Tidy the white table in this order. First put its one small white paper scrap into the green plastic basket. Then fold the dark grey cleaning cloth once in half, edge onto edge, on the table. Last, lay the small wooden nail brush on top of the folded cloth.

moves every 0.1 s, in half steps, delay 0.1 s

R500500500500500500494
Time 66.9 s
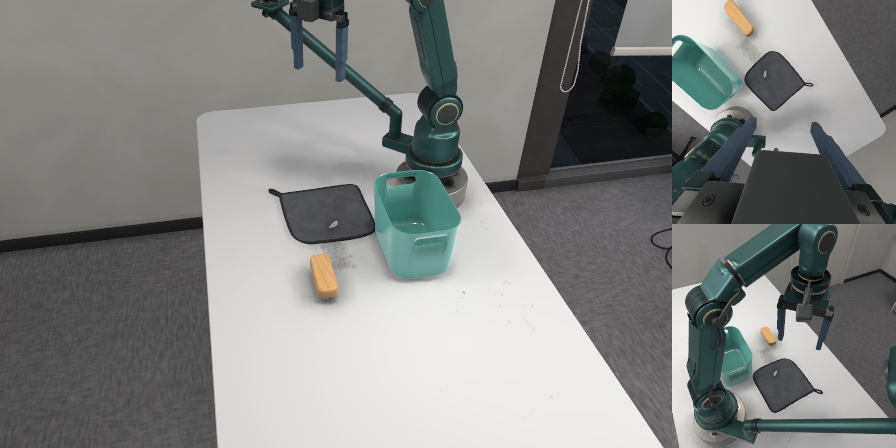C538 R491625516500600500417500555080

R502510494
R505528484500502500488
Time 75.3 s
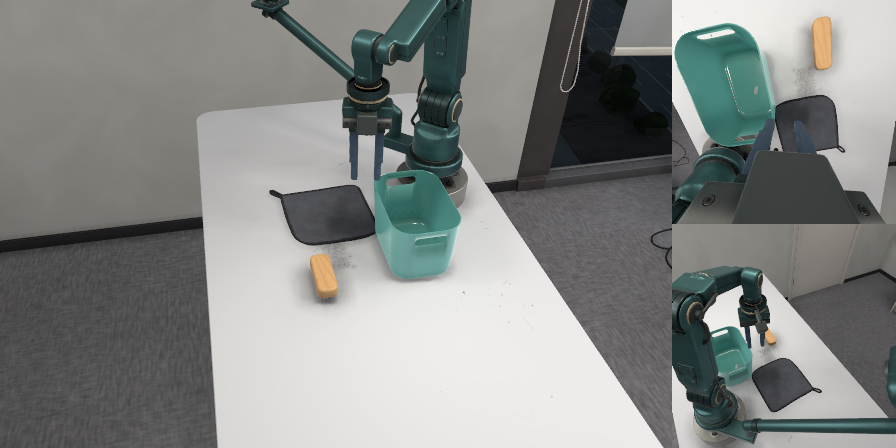C538 R509660485501600499400501504029

R365562554502470502500
R369572551502470502500
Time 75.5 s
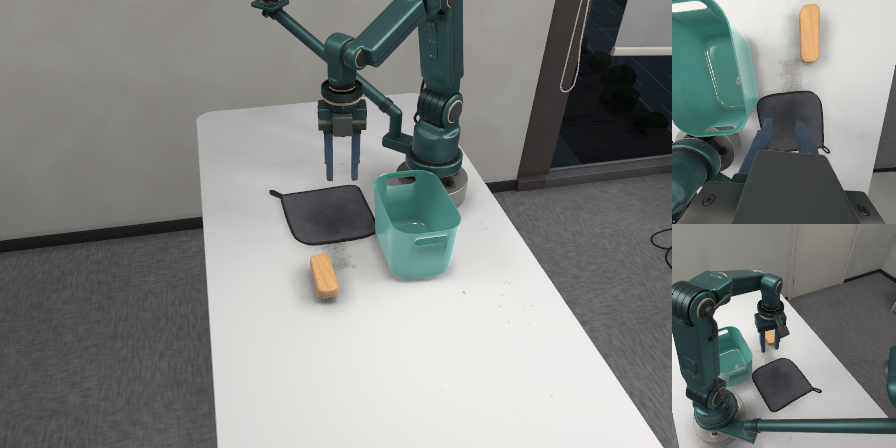C538 R501662488501600499400501498033

R380580547502472502500
R396582542500474504500
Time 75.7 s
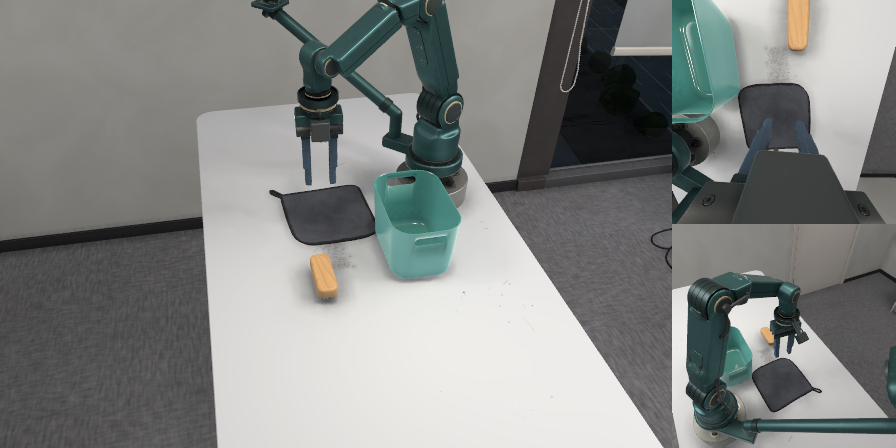C538 R492667492501600500400501490033

R422576532500480504500
R445562523
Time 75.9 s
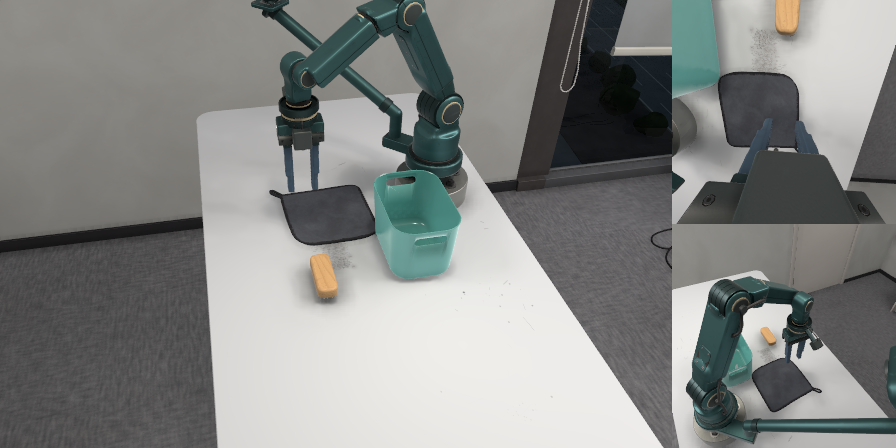C538 R482675496501600500402501482033

R469542514500492502500
hold
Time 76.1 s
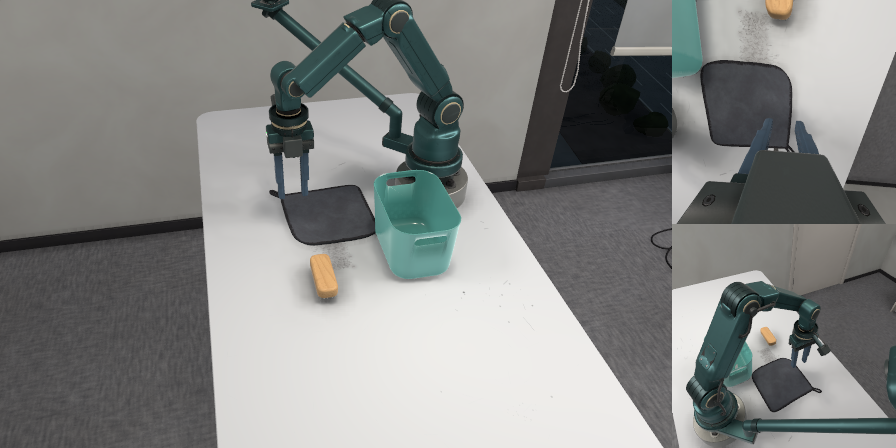C538 R477680498500600500402500478033

hold
R498504500
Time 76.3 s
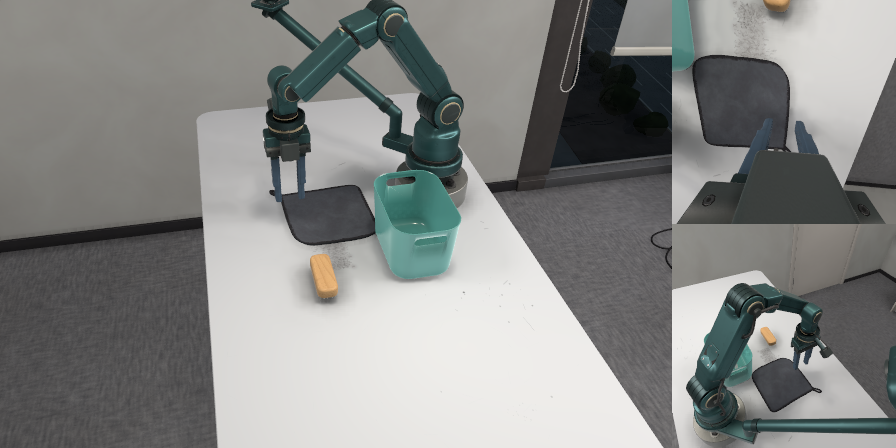C538 R476681498500600500403500477033

hold
hold
R500516496502498498500
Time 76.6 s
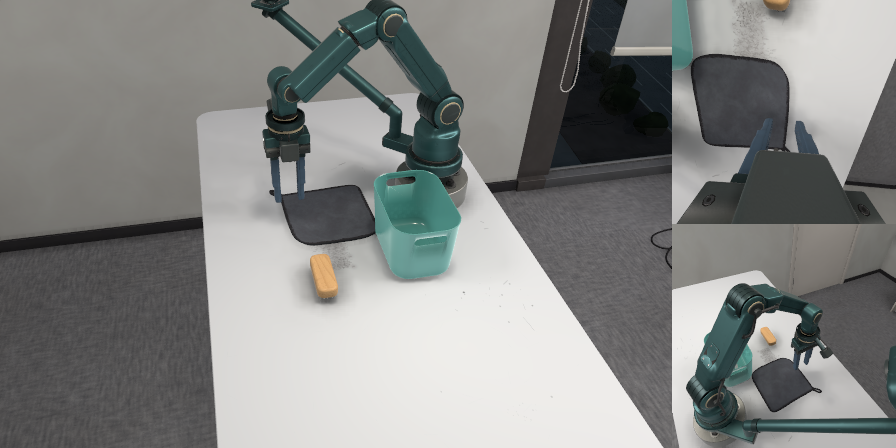C538 R476681498500600500403500477033

R502532494502496498500
R504554492502494496500
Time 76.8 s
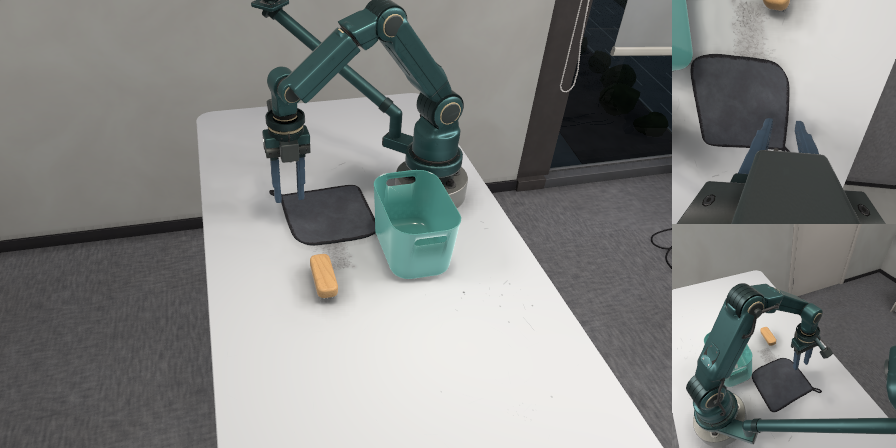C538 R476682498500600500403500477033

R504564492
R504562494500496496500
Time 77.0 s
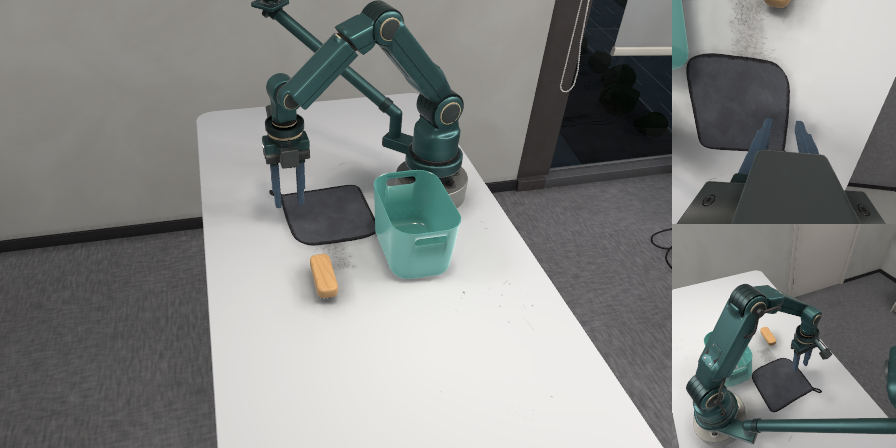C538 R476684498501600500403501476033

R502548496500498498500
R502530498
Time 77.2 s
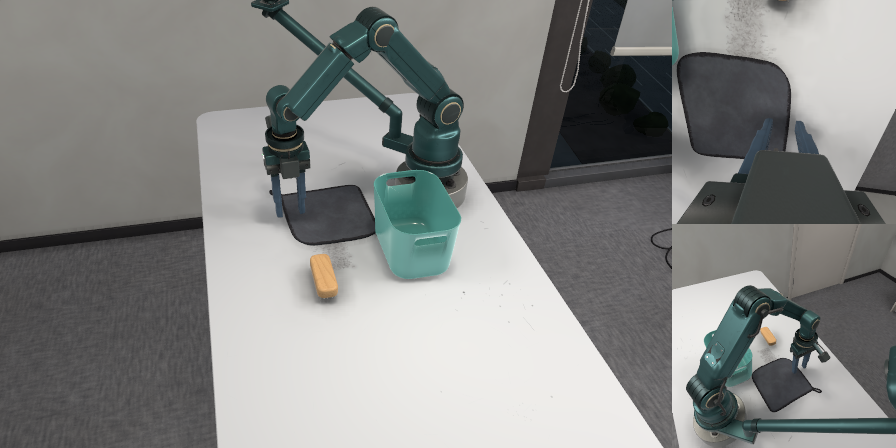C538 R477690497502600501403502474033

R500514500500500500495
R498506500
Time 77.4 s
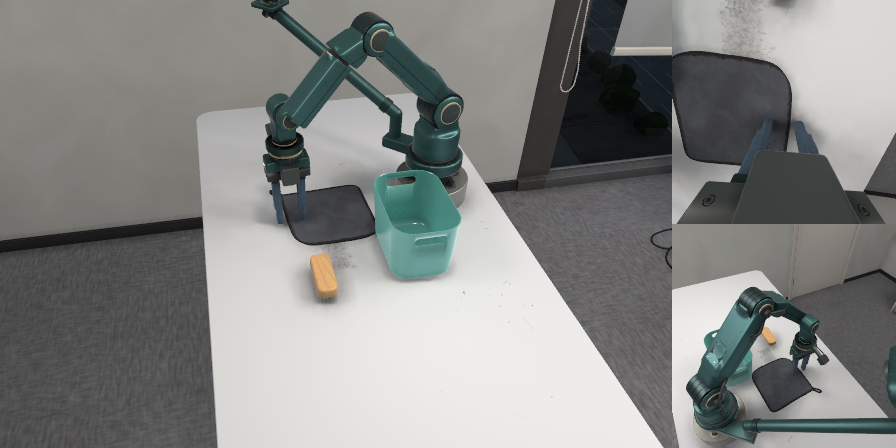C538 R477694497503600501403503474033

R496504498500500500493
hold
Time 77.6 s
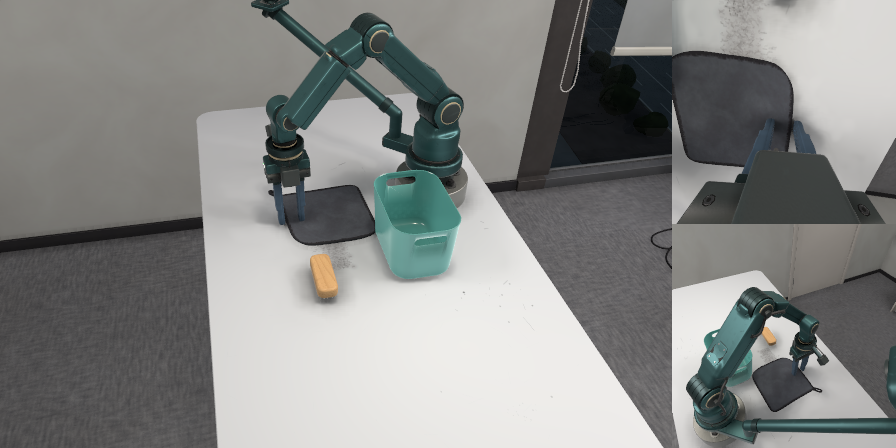C538 R477694497503600501403503474028

R496504498500500502490
R496504498500500502490
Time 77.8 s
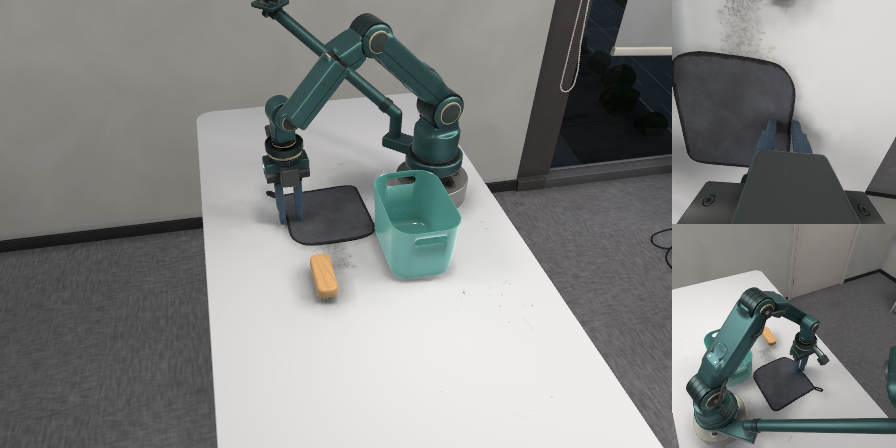C538 R477694497503600501403503474021

R494504498500500502497
hold
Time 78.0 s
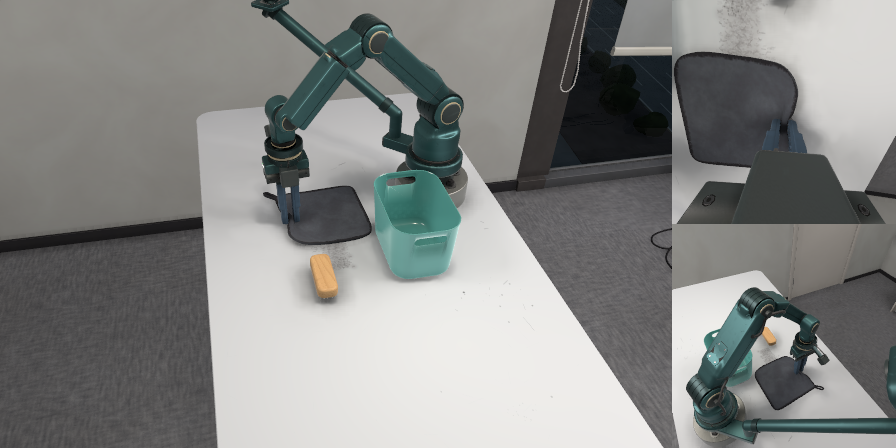C538 R476694497503600501403503474012

hold
R496504500
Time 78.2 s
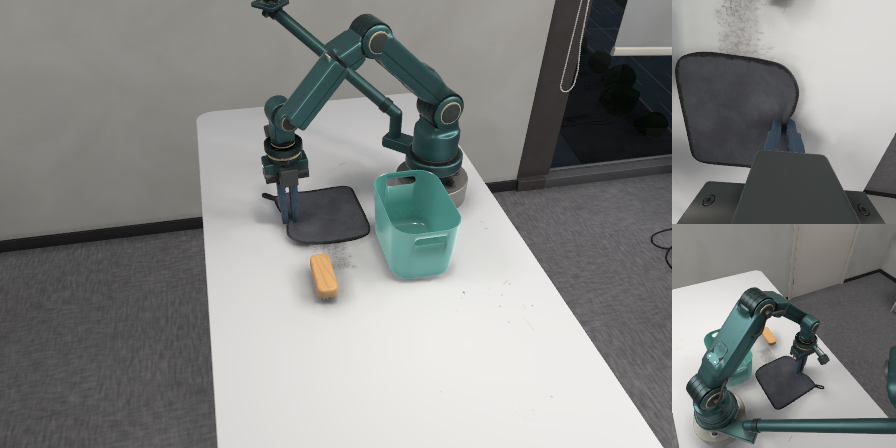C538 R476694496503600501404503474008

R496504500
hold
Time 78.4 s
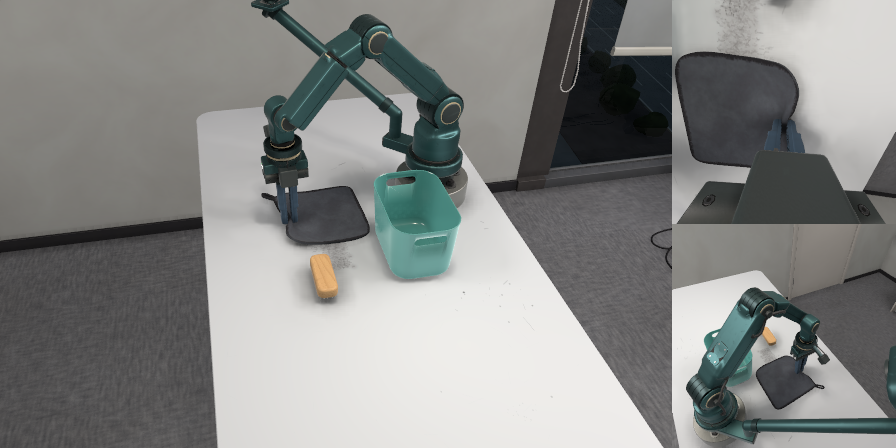C538 R476694496503600501404503474008

hold
R498504500
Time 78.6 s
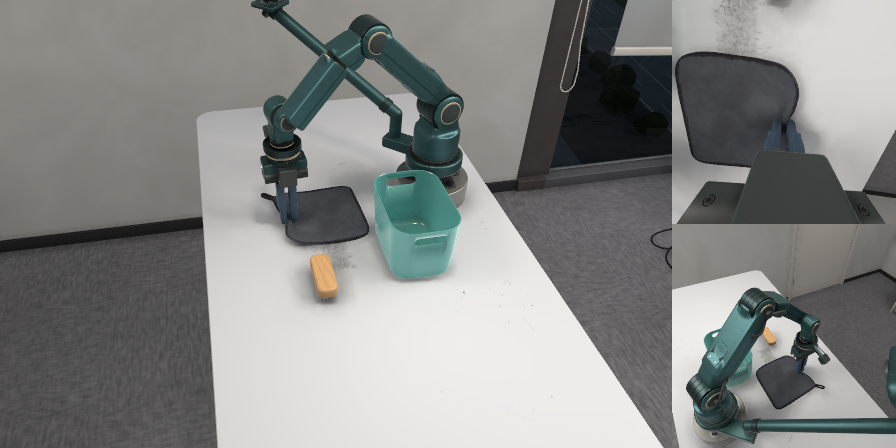C538 R475694496503600501403503474008

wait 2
R504486502
R510466503
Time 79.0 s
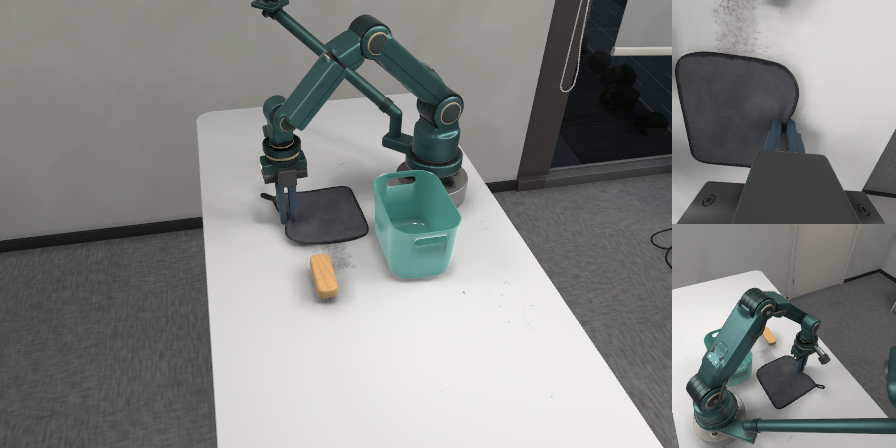C538 R475694496503600501403503474008

R520440505
R531424508498500502500
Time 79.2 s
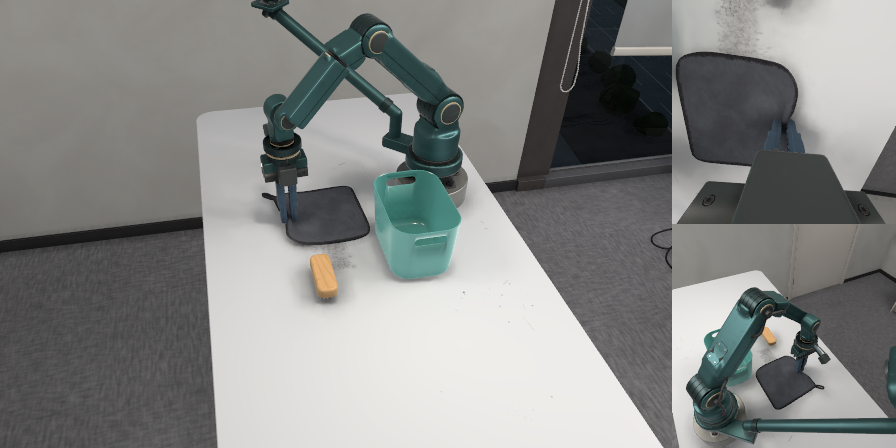C538 R476692497502600501403503474008

R547420513
R561426519
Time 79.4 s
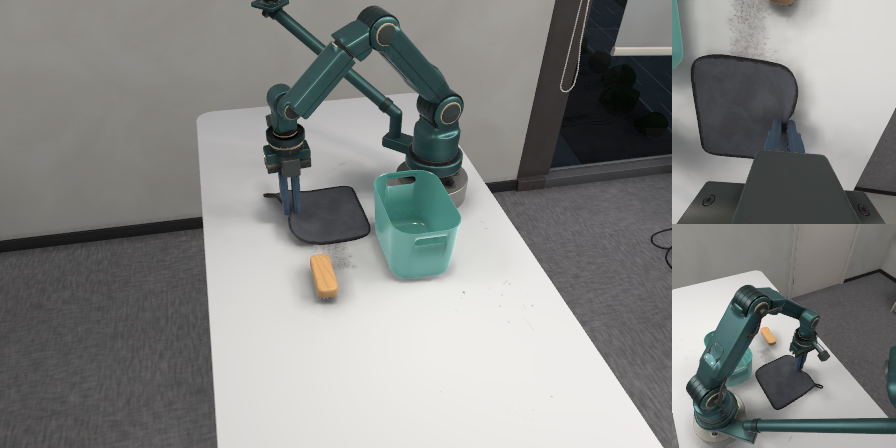C538 R478687497502600501403502474008

R577446522500500502500
R585466523
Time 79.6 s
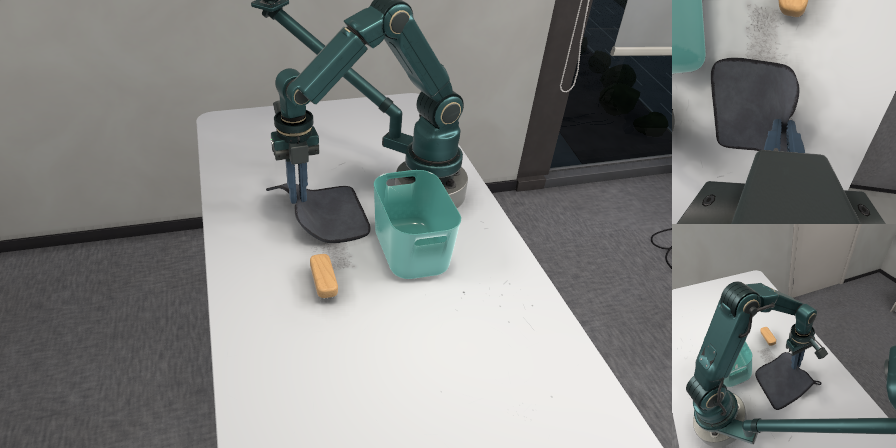C538 R482681498501600500403501474008

R583492523
R571508522500500500500
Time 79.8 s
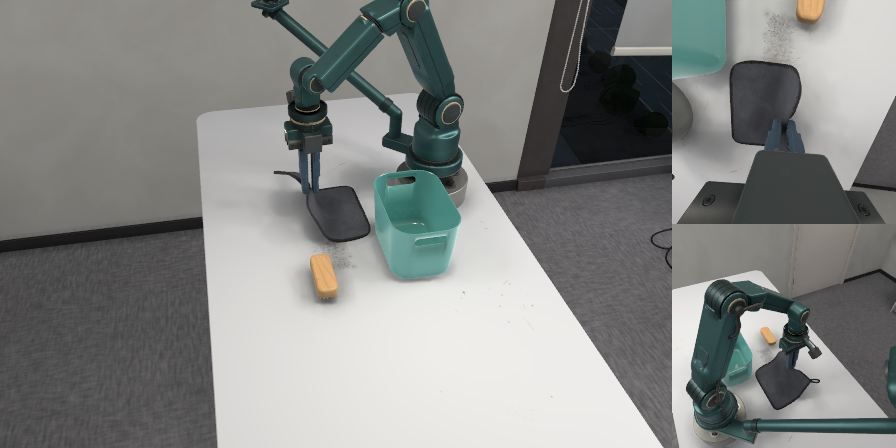C538 R486678499500600500403500474008

R549514515
R529510508
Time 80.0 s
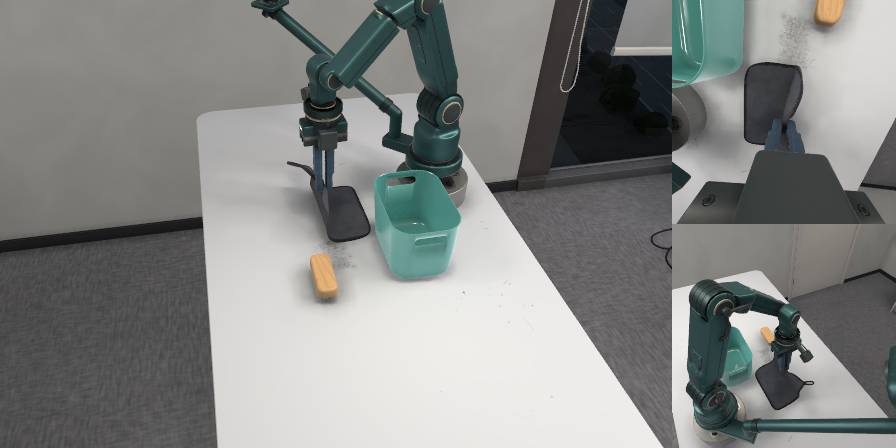C538 R493677501500600500403500474008

hold
hold
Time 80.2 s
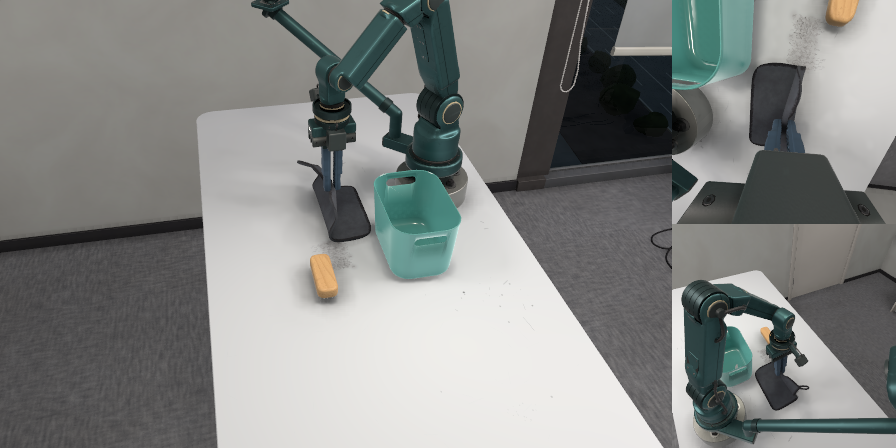C538 R497678502500600500403500474008

hold
hold
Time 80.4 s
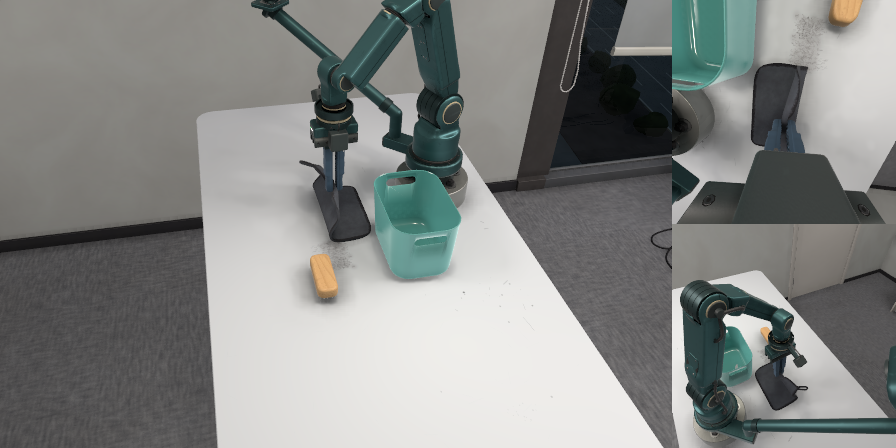C538 R498678502500600500403500474008

R504502502
R522512505500502498500
R545524510500504496500
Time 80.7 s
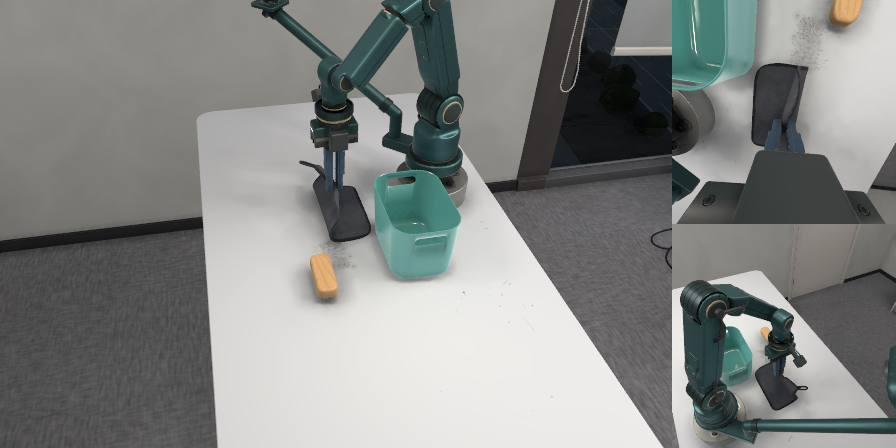C538 R498678502500600500403500474008

R563542512502508496500
R569554514502508494500
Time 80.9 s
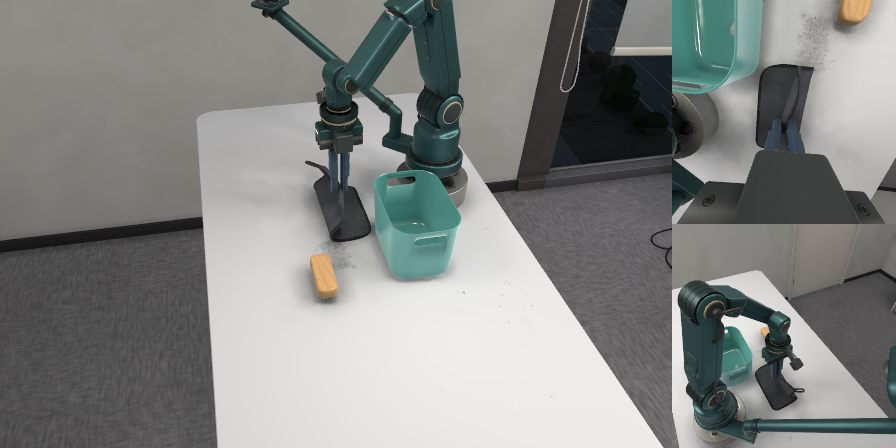C538 R501680503501600500403501475008

R557556513502506496500
R541548510
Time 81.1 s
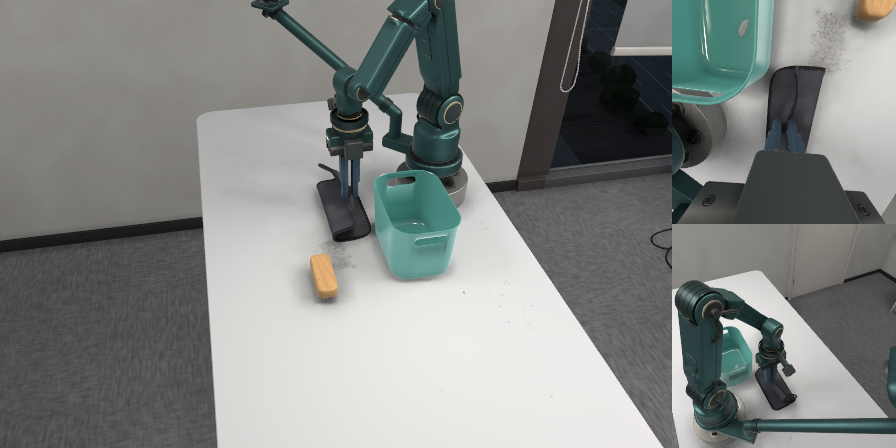C538 R507685504502600501403502477008

R522532507
R510518503
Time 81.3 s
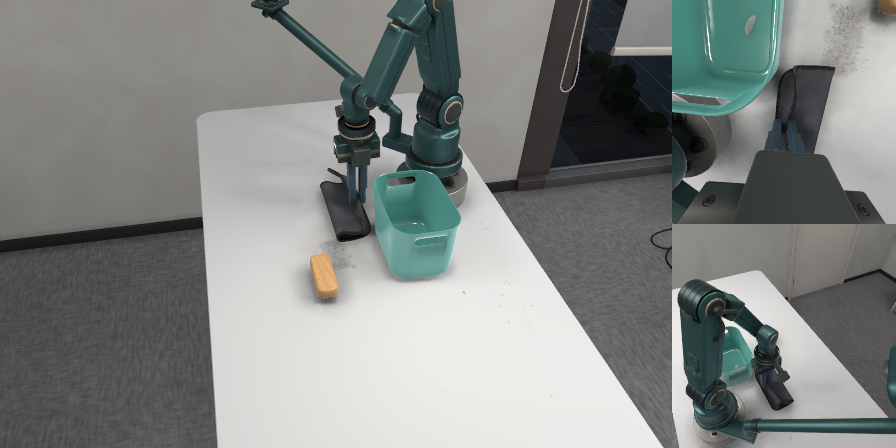C538 R510689505503600501402503478008

hold
hold
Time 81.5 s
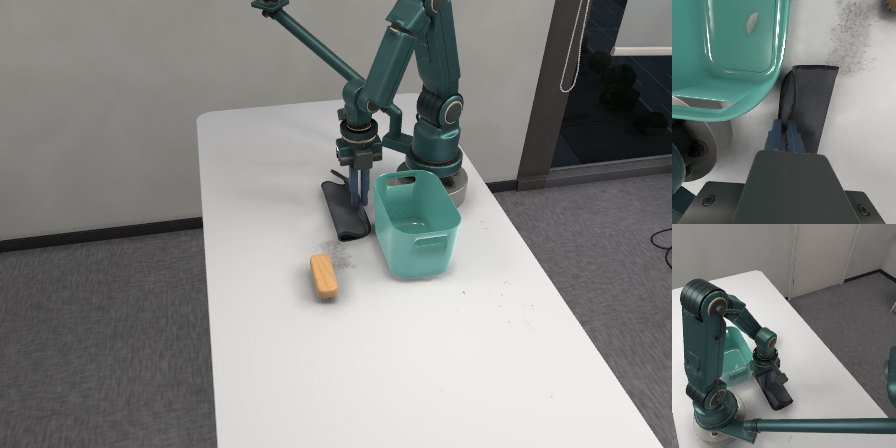C538 R511690505503600501402503478008

hold
hold
R504500500500500500503
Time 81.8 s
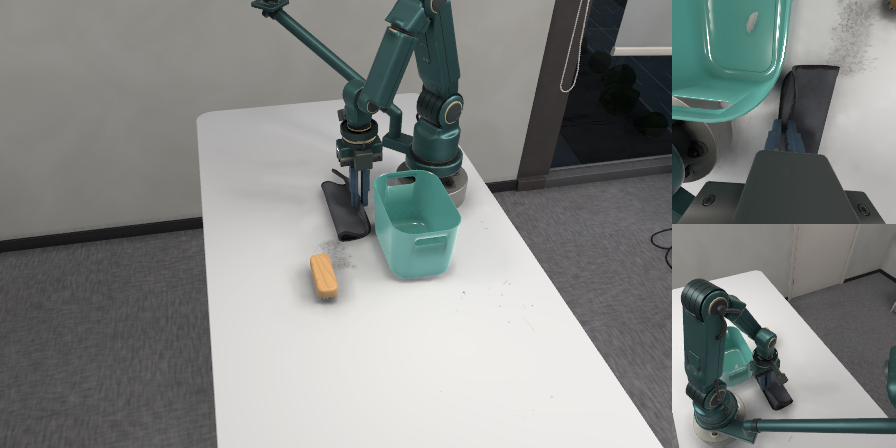C538 R511690505503600501402503478008

R508498502500500500514
R510496501
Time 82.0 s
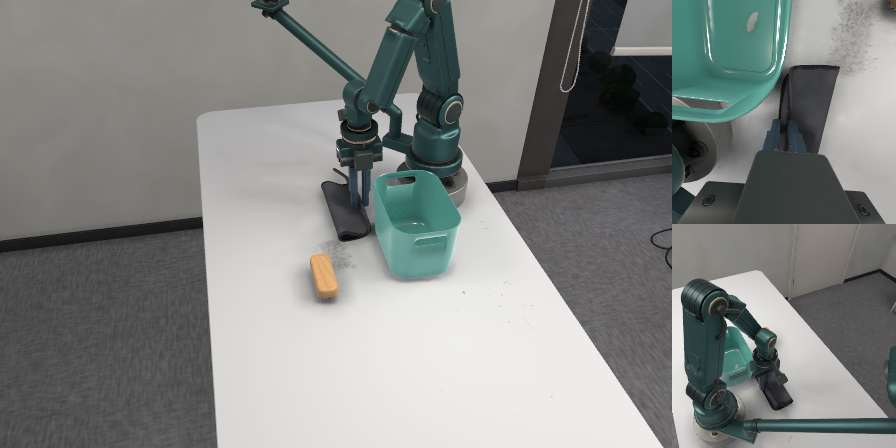C538 R511690505503600501402503478011

R510488501
R506468498
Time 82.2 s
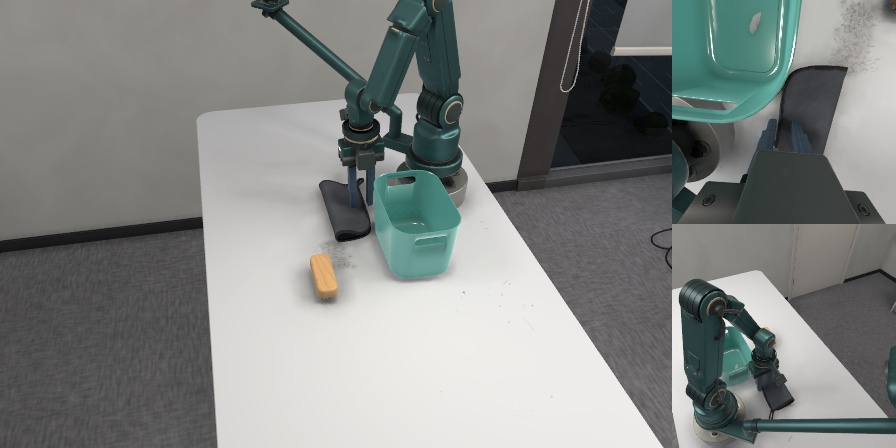C538 R512690505503600501402503478022

R499446488
R480436459
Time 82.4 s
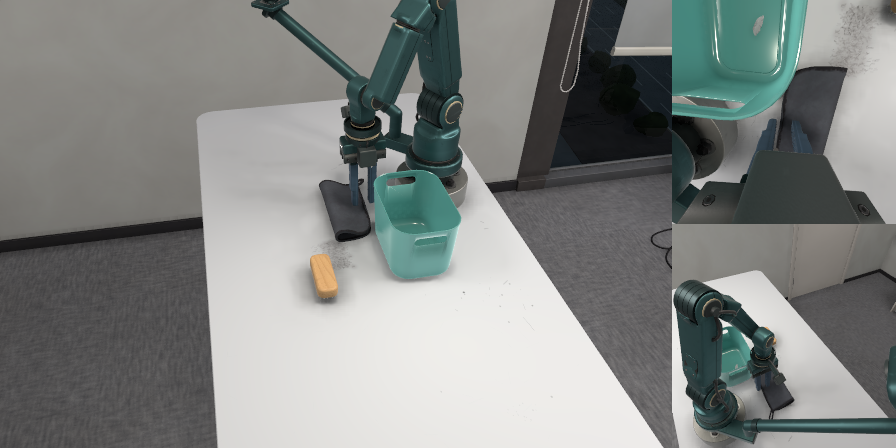C538 R512687505503600501402503478022

R460440426500502500505
R444460399500502502500
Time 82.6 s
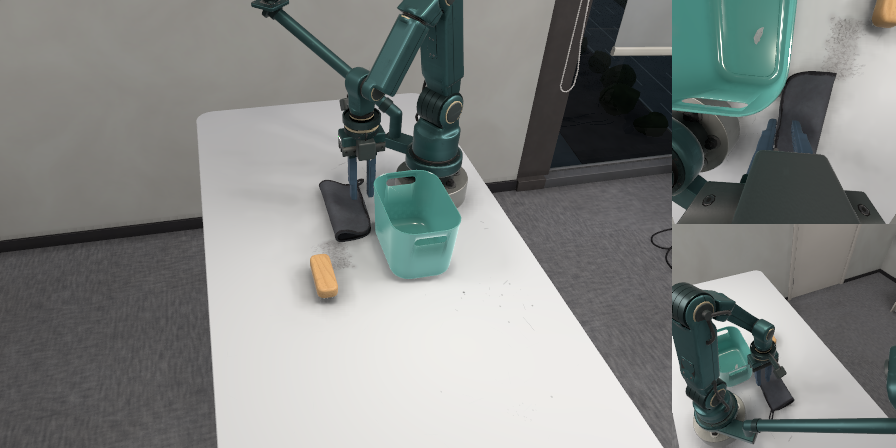C538 R511682502503600501402503478024

R437480381500504502513
R439496371
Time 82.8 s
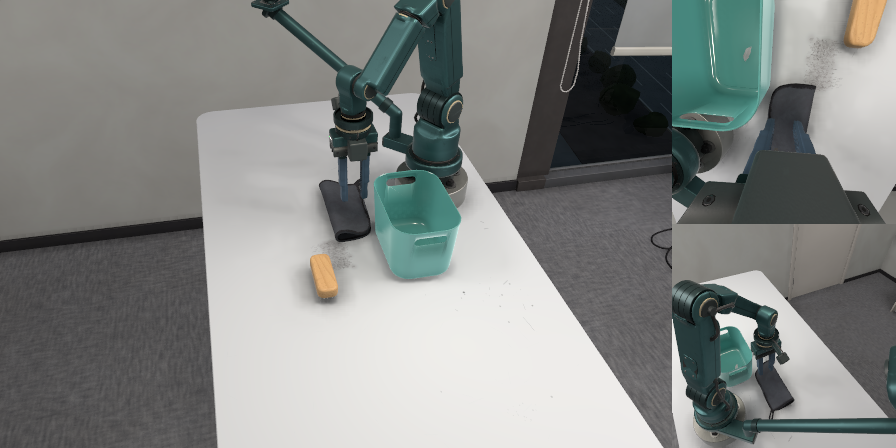C538 R506679494503600501402503479039

R446502363498504502513
R454506358
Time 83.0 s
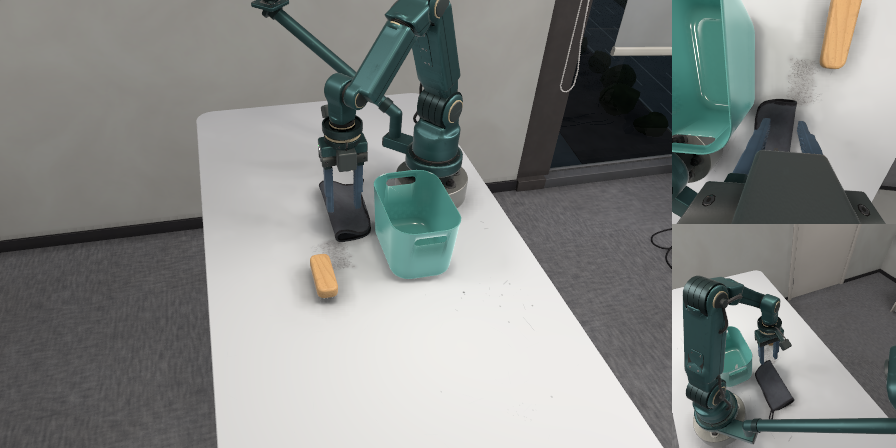C538 R502679487502600501402503480040

R464506356496502504507
R470506361496502504500
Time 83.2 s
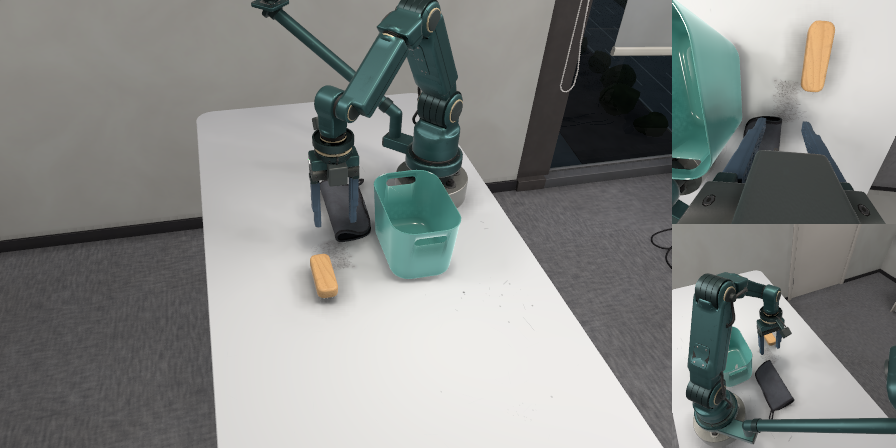C538 R498679474502600501402502481060

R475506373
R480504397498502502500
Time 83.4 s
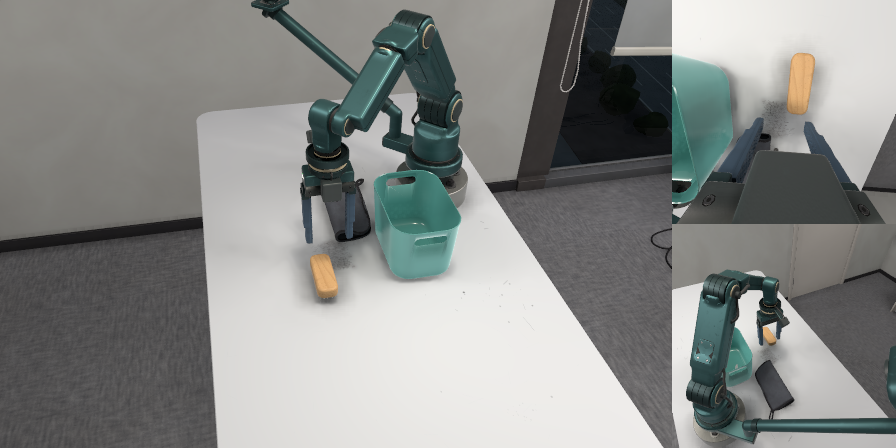C538 R496679466501600501402501481060

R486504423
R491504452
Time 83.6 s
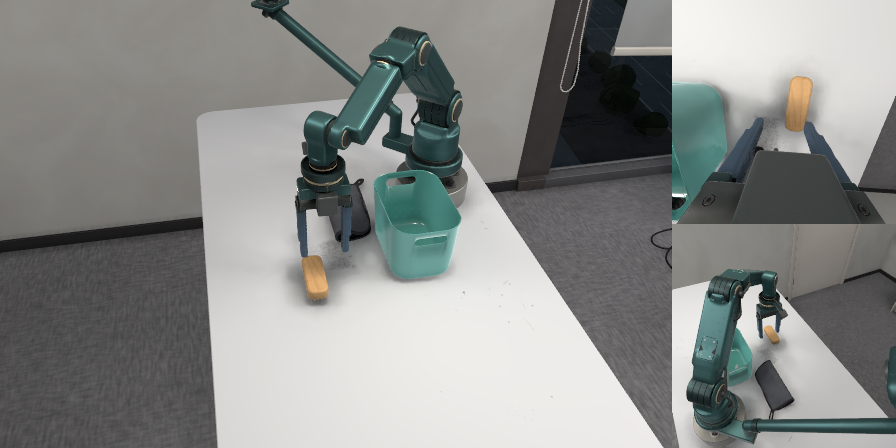C538 R494679455500600501402501481060

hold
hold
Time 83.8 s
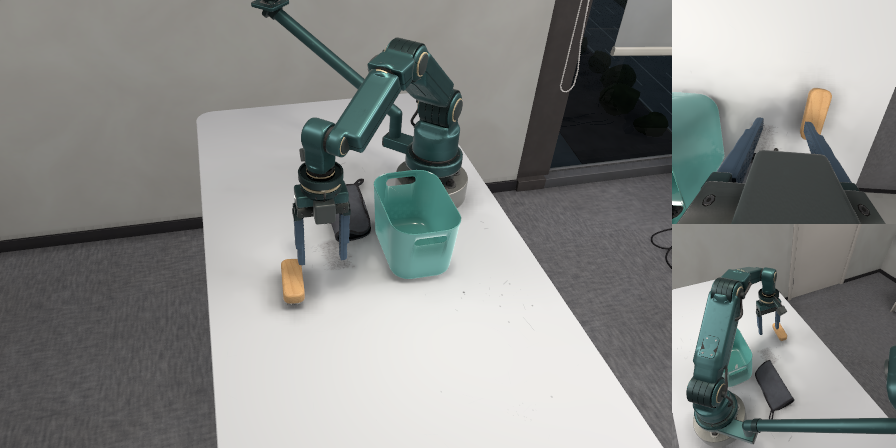C538 R493680452500600501402500482060

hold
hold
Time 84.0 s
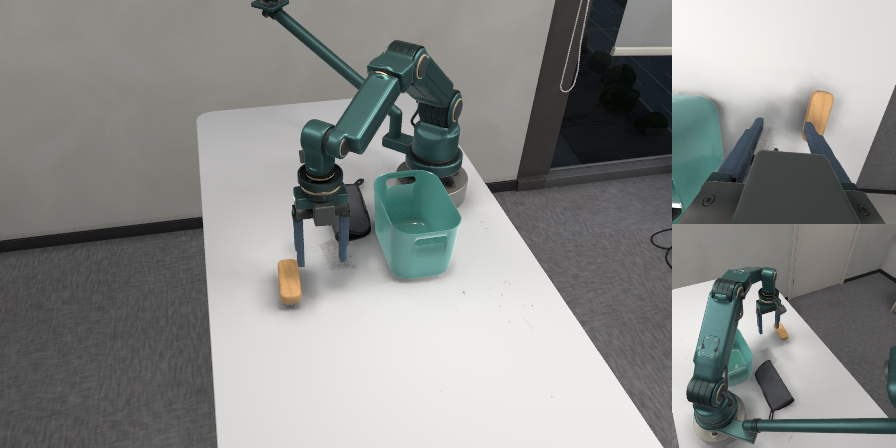C538 R493680451500600501402500482060

hold
R482500495500504500500
R461498488500506500500
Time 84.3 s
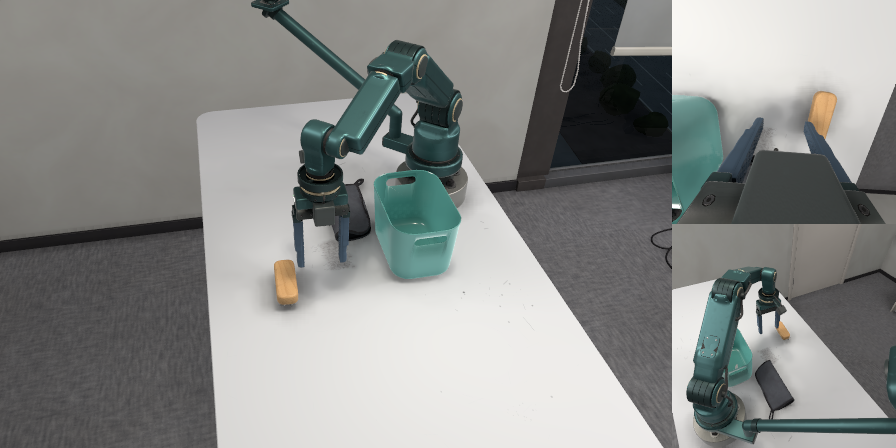C538 R493680451500600500402500482060

R441500483500510500500
R433500480500510500500
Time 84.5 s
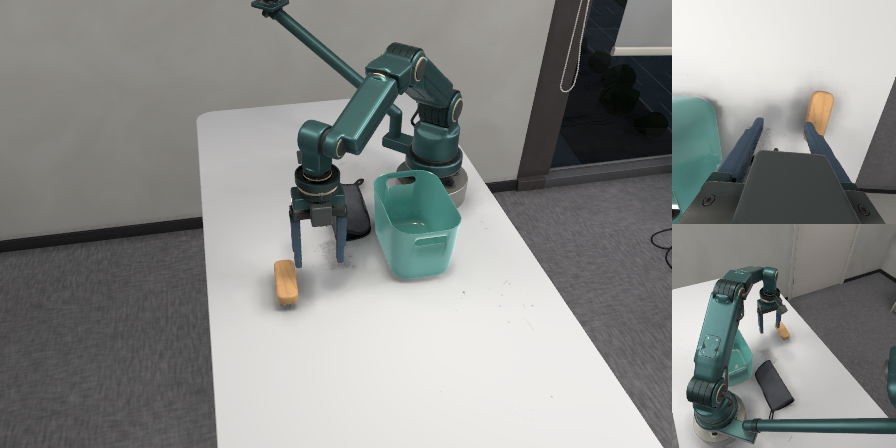C538 R491680450500600500401500483060

R437500482
R451500487
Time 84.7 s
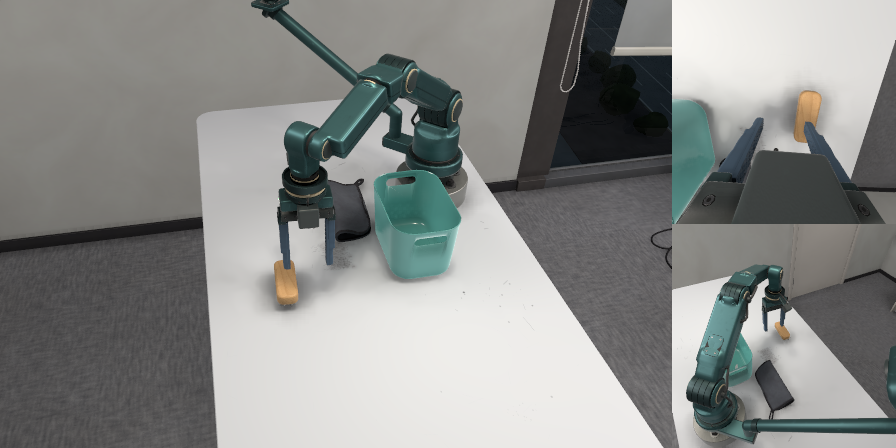C538 R486680449501600500401501486060

R469500492
hold
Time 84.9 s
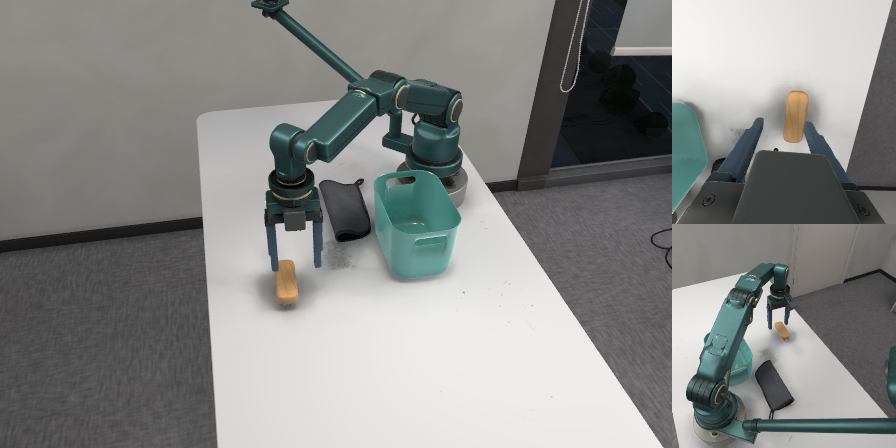C538 R481680448501600501401501487060

hold
hold
